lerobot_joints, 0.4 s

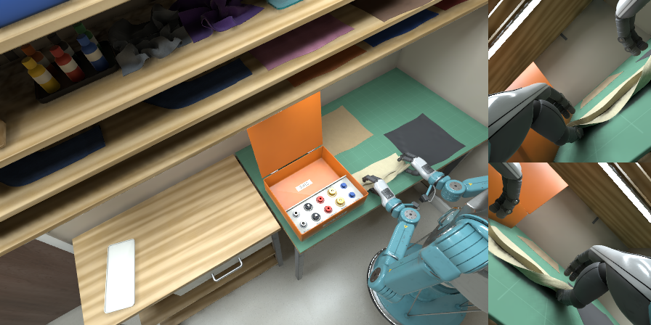R joints 12 28 -65 109 -67 -67 92, 429 -100 31, 70 -1 -72, 72 -2 70, 30, tips 15 24 124, 21 69 125, 4 69 125. L joints 10 27 -62 109 -67 -62 90, 431 90 31, 69 -2 -72, -72 1 -69, 30, tips 15 -24 124, 21 -69 126, 4 -69 125. Torso joints 307. Base. Camera 104 701 1178, 54 -15 -83, -48 -86 -16
{"right_j1.pos": 11.7, "right_j2.pos": 28.0, "right_j3.pos": -65.1, "right_j4.pos": 108.9, "right_j5.pos": -67.0, "right_j6.pos": -66.6, "right_j7.pos": 92.0, "right_grip.pos": 31, "right_thumb_x.pos": 15.3, "right_thumb_y.pos": 24.2, "right_thumb_z.pos": 124.2, "right_index_x.pos": 21.1, "right_index_y.pos": 69.4, "right_index_z.pos": 124.9, "right_middle_x.pos": 3.9, "right_middle_y.pos": 69.3, "right_middle_z.pos": 125.4, "left_j1.pos": 10.1, "left_j2.pos": 26.8, "left_j3.pos": -62.5, "left_j4.pos": 108.7, "left_j5.pos": -67.3, "left_j6.pos": -62.1, "left_j7.pos": 90.0, "left_grip.pos": 31, "left_thumb_x.pos": 15.1, "left_thumb_y.pos": -24.3, "left_thumb_z.pos": 124.4, "left_index_x.pos": 20.7, "left_index_y.pos": -69.4, "left_index_z.pos": 125.8, "left_middle_x.pos": 4.1, "left_middle_y.pos": -69.4, "left_middle_z.pos": 125.5, "t1.pos": 307.0, "forward.pos": 0.0, "left.pos": 0.0, "turn_left.pos": 0.0}

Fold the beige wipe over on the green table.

{"right_j1.pos": 11.3, "right_j2.pos": 28.2, "right_j3.pos": -65.1, "right_j4.pos": 109.7, "right_j5.pos": -66.9, "right_j6.pos": -67.0, "right_j7.pos": 91.2, "right_grip.pos": 33, "right_thumb_x.pos": 15.3, "right_thumb_y.pos": 22.2, "right_thumb_z.pos": 124.2, "right_index_x.pos": 21.1, "right_index_y.pos": 71.5, "right_index_z.pos": 124.9, "right_middle_x.pos": 4.0, "right_middle_y.pos": 72.4, "right_middle_z.pos": 125.4, "left_j1.pos": 9.7, "left_j2.pos": 27.0, "left_j3.pos": -62.5, "left_j4.pos": 109.4, "left_j5.pos": -67.1, "left_j6.pos": -62.4, "left_j7.pos": 89.5, "left_grip.pos": 33, "left_thumb_x.pos": 15.1, "left_thumb_y.pos": -21.8, "left_thumb_z.pos": 124.5, "left_index_x.pos": 20.8, "left_index_y.pos": -71.1, "left_index_z.pos": 125.8, "left_middle_x.pos": 4.1, "left_middle_y.pos": -71.9, "left_middle_z.pos": 125.5, "t1.pos": 307.0, "forward.pos": 0.0, "left.pos": 0.2, "turn_left.pos": 0.0}
